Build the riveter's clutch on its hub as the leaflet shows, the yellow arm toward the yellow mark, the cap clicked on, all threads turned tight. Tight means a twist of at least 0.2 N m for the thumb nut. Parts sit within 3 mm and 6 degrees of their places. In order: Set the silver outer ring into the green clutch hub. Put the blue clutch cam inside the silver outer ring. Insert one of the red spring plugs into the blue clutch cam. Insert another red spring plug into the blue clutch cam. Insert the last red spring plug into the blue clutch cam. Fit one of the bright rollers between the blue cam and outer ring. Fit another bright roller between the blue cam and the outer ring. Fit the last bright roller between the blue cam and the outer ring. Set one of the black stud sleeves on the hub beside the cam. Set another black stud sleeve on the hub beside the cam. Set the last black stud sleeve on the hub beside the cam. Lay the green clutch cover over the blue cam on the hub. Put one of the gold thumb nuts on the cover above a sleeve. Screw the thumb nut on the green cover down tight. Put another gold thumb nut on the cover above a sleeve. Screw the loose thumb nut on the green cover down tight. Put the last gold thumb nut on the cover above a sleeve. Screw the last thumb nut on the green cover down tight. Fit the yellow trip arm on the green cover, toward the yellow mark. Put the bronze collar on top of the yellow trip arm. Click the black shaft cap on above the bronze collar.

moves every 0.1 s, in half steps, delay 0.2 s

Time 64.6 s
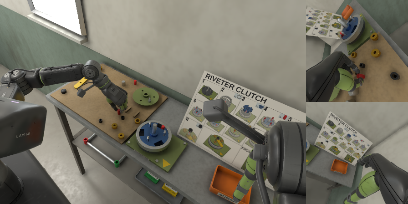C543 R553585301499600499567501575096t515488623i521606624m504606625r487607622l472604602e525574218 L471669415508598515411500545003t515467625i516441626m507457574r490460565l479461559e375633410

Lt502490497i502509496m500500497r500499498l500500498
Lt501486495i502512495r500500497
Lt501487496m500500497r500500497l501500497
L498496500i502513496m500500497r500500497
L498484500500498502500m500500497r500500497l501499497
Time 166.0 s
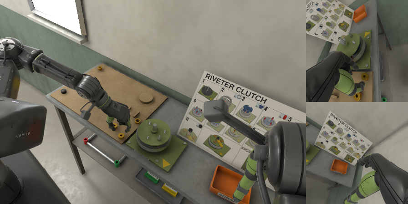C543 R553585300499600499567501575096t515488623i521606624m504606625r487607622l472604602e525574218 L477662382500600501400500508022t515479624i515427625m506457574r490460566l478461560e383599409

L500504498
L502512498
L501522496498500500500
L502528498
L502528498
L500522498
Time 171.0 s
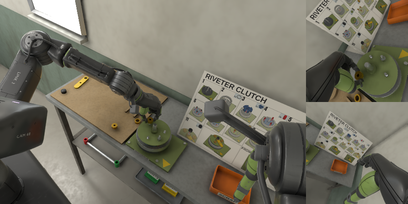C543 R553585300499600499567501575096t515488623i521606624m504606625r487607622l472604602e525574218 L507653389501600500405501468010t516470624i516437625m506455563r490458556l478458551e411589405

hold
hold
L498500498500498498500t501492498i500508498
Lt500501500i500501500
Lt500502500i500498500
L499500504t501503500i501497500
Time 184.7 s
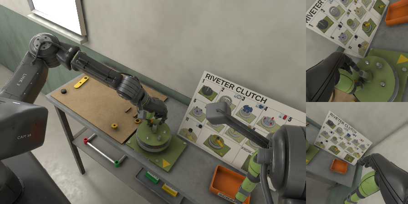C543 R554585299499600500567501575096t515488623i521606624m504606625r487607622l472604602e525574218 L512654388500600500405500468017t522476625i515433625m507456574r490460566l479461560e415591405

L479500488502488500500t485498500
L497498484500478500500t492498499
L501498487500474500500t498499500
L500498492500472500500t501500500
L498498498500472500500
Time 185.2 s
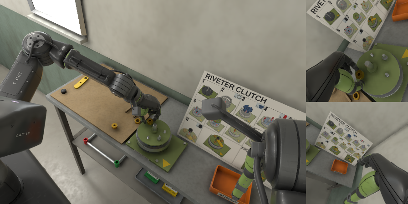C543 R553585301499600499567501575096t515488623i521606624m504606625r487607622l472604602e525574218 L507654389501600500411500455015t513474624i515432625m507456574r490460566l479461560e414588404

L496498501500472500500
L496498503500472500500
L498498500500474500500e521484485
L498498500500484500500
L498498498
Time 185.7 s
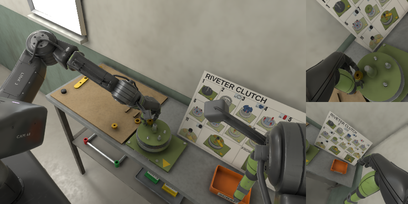C543 R553585301499600499567501575096t515488623i521606624m504606625r487607622l472604602e525574218 L507654389501600500425500434016t515475624i515432625m507456574r490460566l479461560e419585401

hold
hold
hold
hold
L498500502
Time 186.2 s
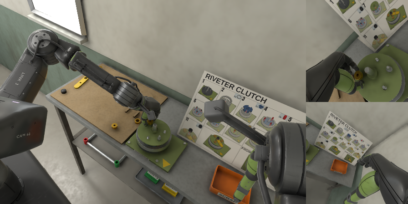C543 R553585301499600499567501575096t515488623i521606624m504606625r487607622l472604602e525574218 L507654389501600500428500431016t515475624i515432625m507456574r490460566l479461560e420585401

hold
hold
hold
Lt500495500i500505500
L498498500500502500500
Lt500495500i500505500
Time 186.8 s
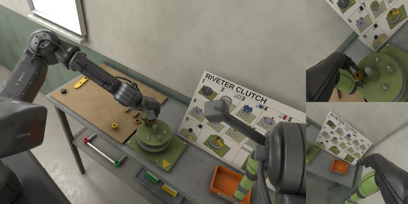C543 R553585300499600499567501575096t515488623i521606624m504606625r487607622l472604602e525574218 L507654389501600500428500431014t515474624i515432625m507456574r490460566l479461560e420585401

L496498501500502500500t500499500i500502500
L496498501500504500500t500491497i501509497m500500499r500500499l500500499
L498498500500506500500t501483494i502517494m500500497r500500497l500500497
L498498500500510500500t502479493i504521492l501500497
L496498501502516500500m500500497r500500497
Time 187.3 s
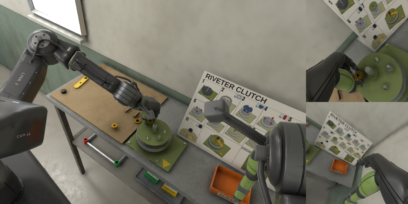C543 R553585300499600499567501575096t515488623i521606624m504606625r487607622l472604602e525574218 L507654389500600500424500434009t515470624i515436625m507456572r490460564l479461558e419586401

L498496498500520500500i503520493m500500497r500500497l501499497
L498496498500522498500t500480493m500500497
L498498498500522498500m500500497r500500497l500500498
L498498498500522500500m500500497r500499497l500500498
L498498498500524500500
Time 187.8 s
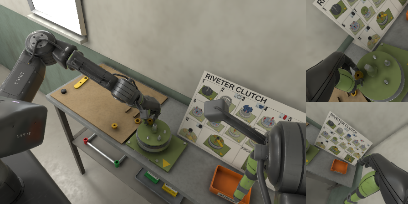C543 R553585301499600499567501575096t515488623i521606624m504606625r487607622l472604602e525574218 L507654389500600500414500448008t518469624i515436625m507456568r490460561l479460554e416588403

L498496498500522500500t498481494m500500497r500499497l500499498
L500496498500516500500
L498498498500498500500t496481493i504521492m500500497r500499498
Lt495481493m500499498l500499499
L498498498
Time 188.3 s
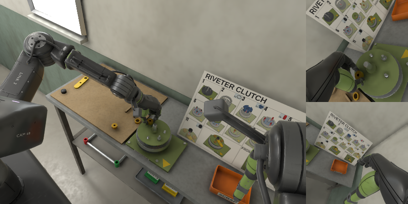C543 R553585301499600499567501575096t515488623i521606624m504606625r487607622l472604602e525574218 L507654389500600500409500459008t520469624i515436625m507456564r490459557l478460552e414590405

Lt495481493r499499499l500499499
hold
Lt495477491i504525490r500499500
L498498498500502500500t496471488i505531486r500499500
L498498498500506500500t496470487i506532485
L498498500500508500500
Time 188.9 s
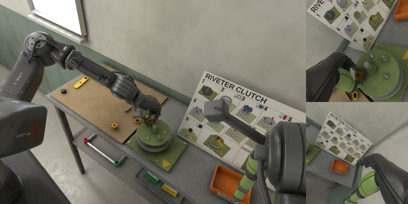C543 R553585301499600499567501575096t515488623i521606624m504606625r487607622l472604602e525574218 L507654389500600500409500459008t518469624i515436625m507455563r490458556l478458551e414590405

L498498498500510498500
L498498498500512498500
L498498500500514500500
L498498500500516500500
L498498498500514500500
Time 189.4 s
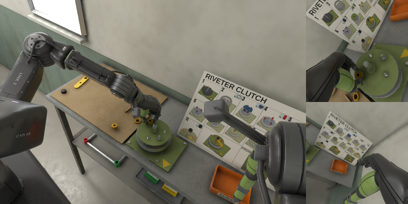C543 R553585301499600499567501575096t515488623i521606624m504606625r487607622l472604602e525574218 L507654389500600500406501466008t519469624i515436625m507455563r490457556l478458551e412591406

L498498498500510500500
L498498498500508500500t493470487i506533484
L498498498500508500500
hold
L498498498500506500500
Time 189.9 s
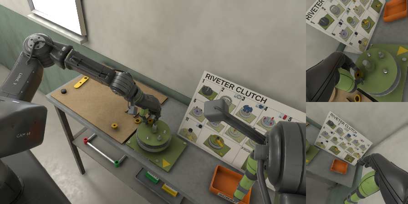C543 R553585301499600499567501575096t515488623i521606624m504606625r487607622l472604602e525574218 L507654389500600501403500475008t520468624i515436625m507455563r490457556l478458551e411592407

L498498498500506500500
L498498498500506498500
L498498498500506498500
L498498498500508500500t492470486
hold
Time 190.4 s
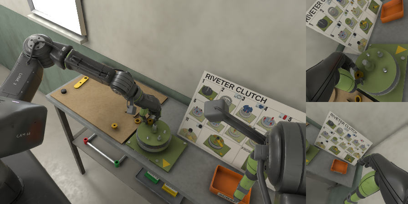C543 R553585301499600499567501575096t515488623i521606624m504606625r487607622l472604602e525574218 L507654389501600501402501479008t520468624i515436625m507455563r490457556l478458551e411593407

L498498498500506500500
L498498498500508500500t491470487
L498498500500510500500
L498498500500514500500
L498498498500512500500
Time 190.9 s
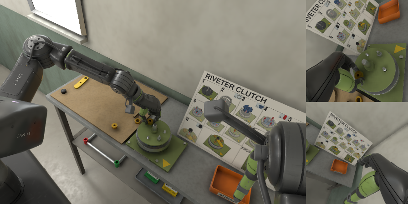C543 R553585301499600499567501575096t515488623i521606624m504606625r487607622l472604602e525574218 L507654389500600501401501484008t519469624i515436625m507455563r490457556l478458551e410594407

L498498500500496500500t490470487
hold
hold
Lt490470486
hold
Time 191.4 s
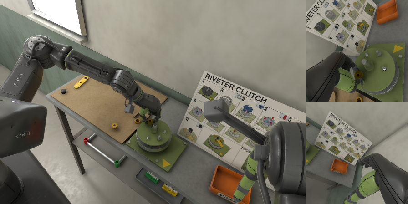C543 R553585300499600499567501575096t515488623i521606624m504606625r487607622l472604602e525574218 L507654389500600501401500485008t519469624i515436625m507455563r490457556l478458551e410594407

Lt496482494i504521492
Lt499497499i501504499
L498498500500500500500t500502500i500498500
Lt499504500i500496500
Lt498508500i500492500m500500502r500501501l500501501
Lt496509500i500492500m500501505r500502504
L496492501t497506500i500496500m500502507l501502505
L496476501500502498500t497502500m499501507r500501507l501501504
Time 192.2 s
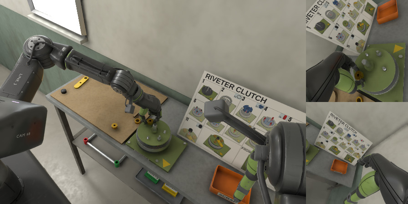C543 R553585300499600499567501575096t515488623i521606624m504606625r487607622l472604602e525574218 L507654389500600501401500485018t519475624i515430625m507455564r490458557l478459551e411594407

L494462499500508498500m499500506
L482456502500518500500r500500504l501501503
L460468506500526500500r500500502
L431504510500532500500m500500501r500500502l500501502
L411534513498534500500l500500502e416542518
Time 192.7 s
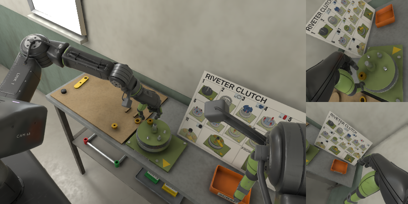C543 R553585300499600499567501575096t515488623i521606624m504606625r487607622l472604602e525574218 L504646390501600501400501494022t515479624i515427625m506457573r490459564l479461557e405594408

L407542513498534500500e415546512
L411542513498534500500e424548506
L419540511498536502500e429544501
L426534509500534502500
L440526508500528500500
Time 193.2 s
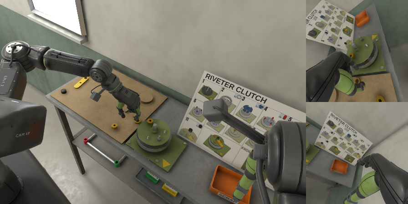C543 R553584301499600499567501575096t515488623i521606624m504606625r487607622l472604602e525574218 L481656393501600500404501526022t515479624i515427625m506457574r490459566l479461559e382606411

L456520505500520500500
L474512503500512502500
L488504502500506502500
hold
hold
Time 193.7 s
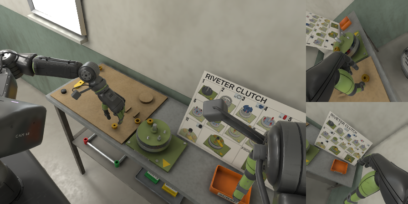C543 R553584301499600499567501575096t515488623i521606624m504606625r487607622l472604602e525574218 L469662395500600500411500545022t515479624i515427625m506457574r490459566l479461559e374612410

hold
hold
L500506498
L500514498
L499522496
L502528498
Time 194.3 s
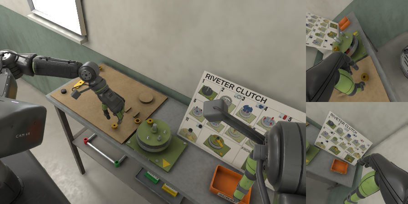C543 R553585301499600499567501575096t515488623i521606624m504606625r487607622l472604602e525574218 L469663395500600500411500545022t515479624i515427625m506457574r490459566l479461559e374612410

L500528498
L498524498
L498514500
L500508500
hold
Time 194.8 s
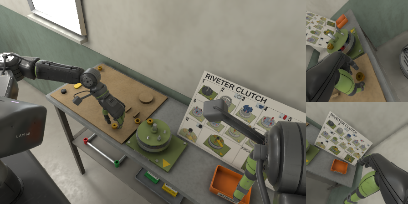C543 R553585301499600499567501575096t515488623i521606624m504606625r487607622l472604602e525574218 L469670394500600500411500545022t515479624i515427625m506457574r490459566l479461559e374615410

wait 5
L500498500
hold
hold
Lt500495500i500504500
L500500498
Li500504500
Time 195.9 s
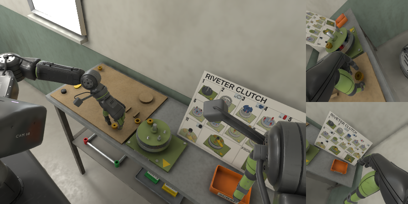C543 R553585301499600499567501575096t515488623i521606624m504606625r487607622l472604602e525574218 L469671394500600500411500545021t515478624i515428625m506457574r490459566l479461559e375615410

Lt500496500i500504500
Li500504500
Lt500496500i500505500
Lt500496500i500505500
Lt500501500i500505500
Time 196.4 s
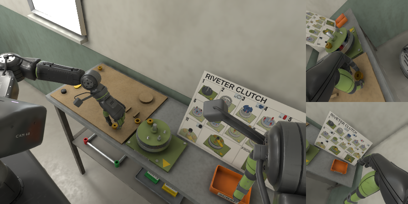C543 R553585301499600499567501575096t515488623i521606624m504606625r487607622l472604602e525574218 L469671394500600500411500545012t515472624i516434625m506457574r490459566l479461559e375615411

Lt500495499i500505499r500500499
L498498500t500488496i501511496m500500497r500500497l500499498
L498486500t501481494i502515494l501500497
L500468500498502500500t501483495m500500497r500500497l501499497e498482498
L504446497498506500500t502483495i503516495m500500497r500500497l501499498
L511432494500512500500t501484495m500500497r500500497l501499498
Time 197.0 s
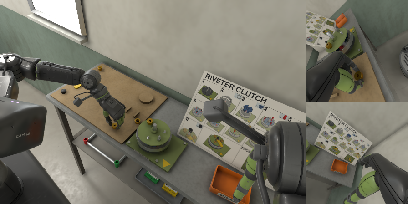C543 R553585301499600499567501575096t515488623i521606624m504606625r487607622l472604602e525574218 L469668394500600500411500546009t515470624i515436625m506457571r490460563l479461556e375613410

L534440479500516500500m500500497r500500497l500500498
L557456461500516500500
L570468453500516500500m500500497r500499497l500500498e586476509
L576474451500516500500e591476504
L576476451500516500500m500500497r500499498l500499498e591478497
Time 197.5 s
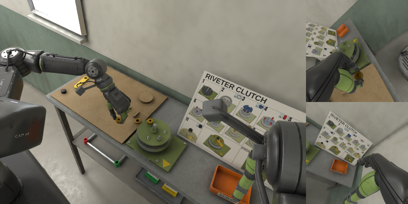C543 R553584301499600499567501575096t515488623i521606624m504606625r487607622l472604602e525574218 L478655388500600500417500556009t515470624i516436625m506456567r490460560l479460554e389607412

L573476450500518500500e593486493
L571474450500520498500m500499498r500499498e591488487
L568480453500518498500e586490482
L552492465500516498500m500499499r499499499l500499499
L532504477500514500500
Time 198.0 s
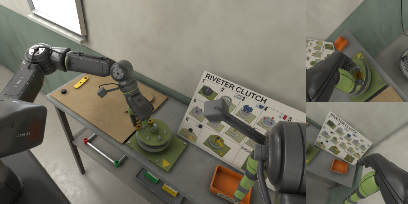C543 R553585301499600499567501575096t515488623i521606624m504606625r487607622l472604602e525574218 L501648374499600499429500571009t515470624i516436625m506456563r490458556l478459552e414603409

L514506489
L502504498500502498500
hold
hold
hold
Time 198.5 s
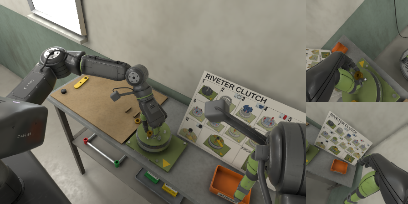C543 R553585301499600499567501575096t515488623i521606624m504606625r487607622l472604602e525574218 L506649370499600499434500575009t515470624i516436625m506455563r490458556l478458551e420605408

hold
L494498501
L490498502500500498500
L488500502501500496500
L490502502
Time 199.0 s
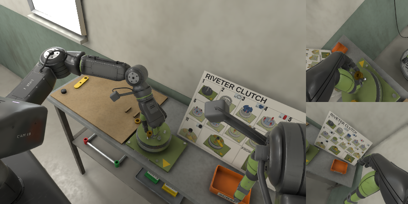C543 R553585300499600499567501575096t515488623i521606624m504606625r487607622l472604602e525574218 L506649371500600499434500575009t515470624i516436625m506455563r490458556l478458551e419605408

L494506501500500498500
L496506501
L496506501
L498508500
L498508498
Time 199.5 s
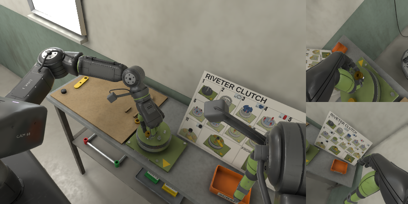C543 R553585300499600499567501575096t515488623i521606624m504606625r487607622l472604602e525574218 L505651371502600499434502575009t515470624i516436625m506455563r490458556l478458551e418606409

L498506498
L496504499
L498498498t503484496r500499500
hold
hold
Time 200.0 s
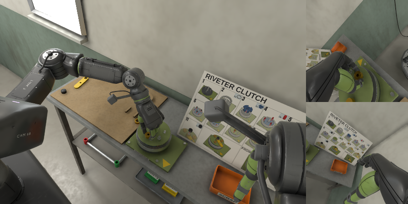C543 R553585301499600499567501575096t515488623i521606624m504606625r487607622l472604602e525574218 L505653371502600499434502575009t515470624i516436625m506455563r490457556l478458551e418607409

L496498499
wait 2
Lt502484495
Lt501492498i501507498
Lt500501500i500499500
Lt500502500i500498500
L502500500t500503500i500497500
L527502501500500502500
L549502500501500504500i500499500
L536500499
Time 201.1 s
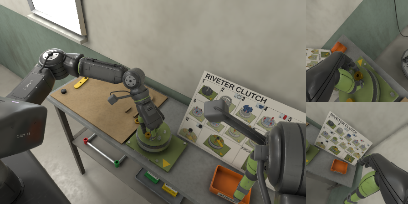C543 R553585300499600499567501575096t515488623i521606624m504606625r487607622l472604602e525574218 L507653371501600500434501575017t516476625i516433625m506455563r490457556l478458551e421607408

L514498497t500495499
L500498500502500500500t501497499
Lt500499500
L491498506
L474498530
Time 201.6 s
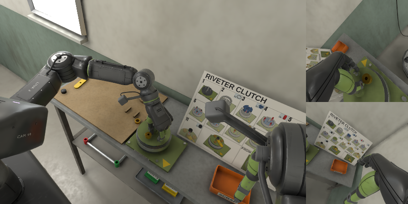C543 R553585300499600499567501575096t515488623i521606624m504606625r487607622l472604602e525574218 L512653371500600500435500576015t515474624i516433625m506455563r490457556l478458551e426607406

L450498545
L434500516i500508499e439496519
L436498466m500501503r500501502l500501501e449482511
L472500432
L520498439i503515498
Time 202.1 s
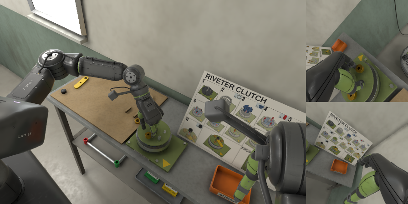C543 R553585301499600499567502575096t515488623i521606624m504606625r487607622l472604602e525574218 L500653371500600500434500575018t515474624i515427626m506456564r490457557l478459551e415607410

L558498486t500501500i500503499m500500504r500500503l500500501
L563500540i500499500m500500502r500500504l501501505
L520500565i499497501m500500502e504512501
L475500568t486495500m500500502e460504514
L442502516t492494499r500500502l500500502e442500518
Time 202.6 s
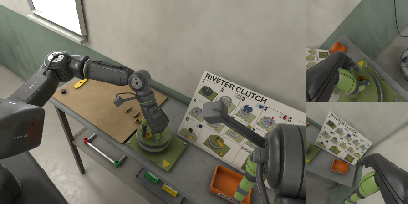C543 R553584300499600500566501575096t515488623i521606624m504606625r487607622l472604602e525574218 L509653373499600501434499575020t521480625i516432625m506456568r490458561l478460556e423608408

L435498462t498498500m500500502l500500502e450492513
L469498429m500500502e496488499
L517498437i503514498m500500502r500501501e542486485
L557498488i501504499m500500502
L564500540i500501500m500500502r500501501l501500501
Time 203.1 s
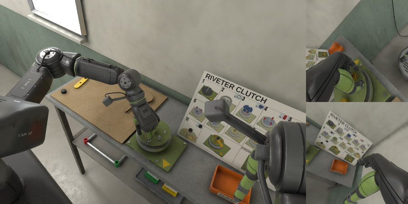C543 R552584300499600500567501575096t515488623i521606624m504606625r487607622l472604602e525574218 L504653365500600501435499576015t515475625i516433625m506457571r490458564l478460558e419605409

L522500567i499499500m500500502r500501501
L477500568t486494499m500500502
L442502516t493494499r500501501l500501501e442500518
L435498461t499499499e448488513
L469498429r500500501e492486500
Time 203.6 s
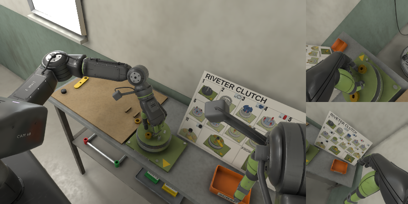C543 R554585301499600499567501575096t515488623i521606624m504606625r487607622l472604602e525574218 L505653377501600500434500575018t515475624i514427626m506457574r490460565l479461559e417608410

L518498439i502513499e540486485
L557498488i500503500e559500481
L562500540t500500501e550514485
L520500567i500499500e504514501
L477500566t486494500e464512516
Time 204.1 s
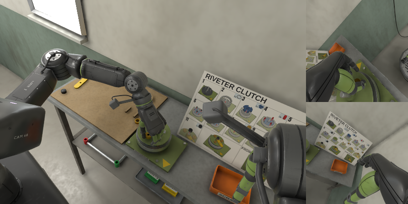C543 R552584300499600500567501575096t515488623i521606624m504606625r487607622l472604602e525574218 L508653369498600500434499576021t529481624i515432625m506457574r490460566l478461560e424607407

L442502514t493495499e442500518
L435498463t499498499
L469500431
L518496439t501500500i502513499
L556498486i500504499
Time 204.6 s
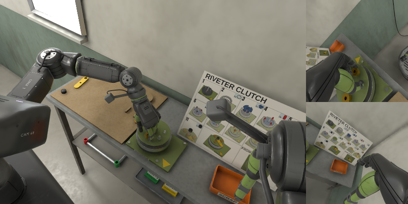C543 R553585301499600499567501575096t515488623i521606624m504606625r487607622l472604602e525574218 L501654369500600500434500575016t515474624i515429626m506457574r490460566l478461560e415607410

L564502540i500501500e550512485
L520502567t495499500i500499500e504510501
L475502568t486495500e458506515
L442502516t492494499
L435496462t498498499
